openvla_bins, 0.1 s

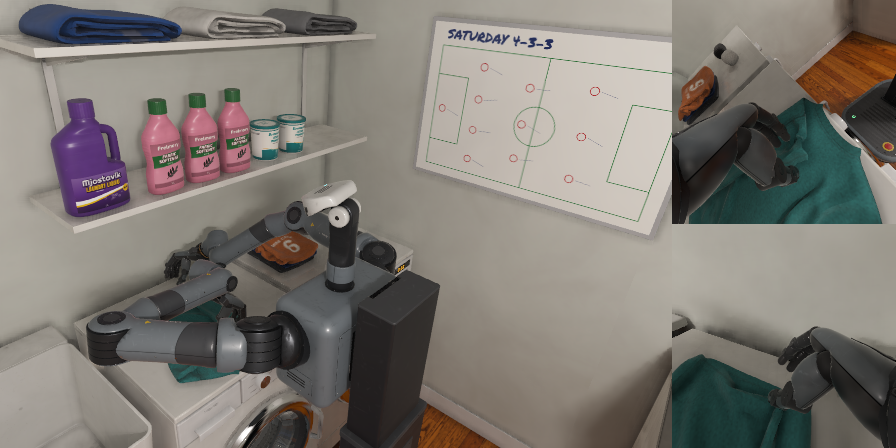R -571 192 1646, -42 90 11, -76 -41 50, 40, tips 17 18 124, 26 75 125, 6 75 125, -15 75 121. L -321 316 1399, -22 94 28, -63 8 -77, 40, tips 16 -18 123, 26 -75 125, 6 -75 125, -15 -75 121. Base. Camera 1013, 6 -89 -45

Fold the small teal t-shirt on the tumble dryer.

128 128 128 128 128 128 107 128 128 128 128 128 128 128 128 128 128 128 128 128 128 128 128 128 128 107 128 128 128 128 128 128 128 128 128 128 128 128 128 128 128
